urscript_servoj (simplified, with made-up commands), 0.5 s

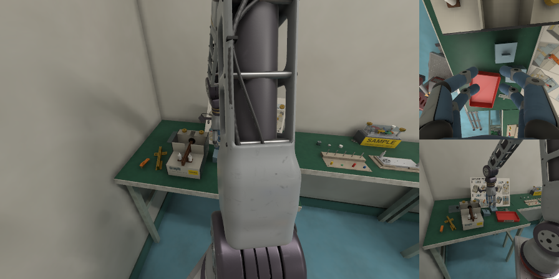R joints 46 21 119 -9 42 25, 584 -344 950, -10 -5 -99, 44 -90 0, 38, tips 18 -27 146, 18 27 146, -18 27 147, -18 -27 146. Torso joints 403. Base. Head -50 37. Camera 270 123 1388, 51 -62 -60, -77 -64 0
servoj([0.7971, 0.3736, 2.0714, -0.1595, 0.7382, 0.4349])
rq_move(179)
set_thumb([0.018, -0.027, 0.146])
set_index([0.018, 0.027, 0.146])
set_middle([-0.018, 0.027, 0.147])
set_ring([-0.018, -0.027, 0.146])
set_torso([0.403])
set_base([0.000, 0.000, 0.0000])
set_head([-0.8805, 0.6417])

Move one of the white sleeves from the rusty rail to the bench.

servoj([0.5060, 0.3730, 2.0438, -0.0472, 0.7409, 0.4477])
rq_move(178)
set_base([0.000, 0.000, 0.0001])
